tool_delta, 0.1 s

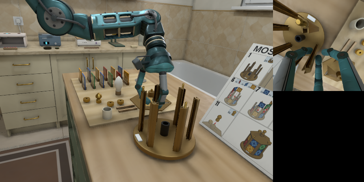R 71 242 504, 3 99 -14, -34 14 93, 18, tips 0 -27 153, 17 10 151, -4 3 146. Base. Camera 324, 3 39 92, 100 -7 0

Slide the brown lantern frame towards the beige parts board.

R499501495500499499558t500476499i524514502m463521507 B500500500
